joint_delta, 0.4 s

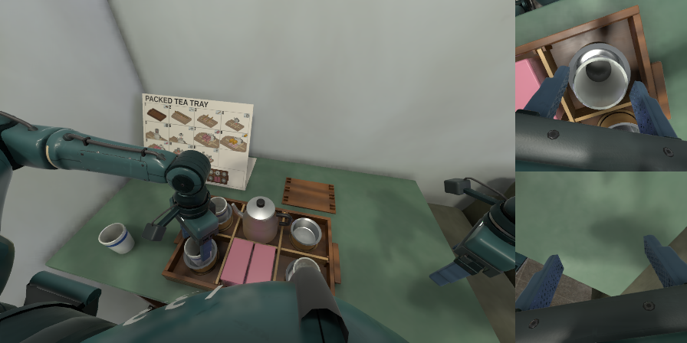R joints 102 79 -105 130 -90 86 5, 333 -310 153, 0 0 -100, 72 -70 0, 90. L joints 91 56 -106 135 88 -86 49, 273 210 99, -18 10 -98, 51 86 0, 68. Torso joints 374. Base. Camera 110 19 527, 71 17 -69, 24 -97 0

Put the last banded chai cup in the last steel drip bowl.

L539689521537495465299507 B500500500
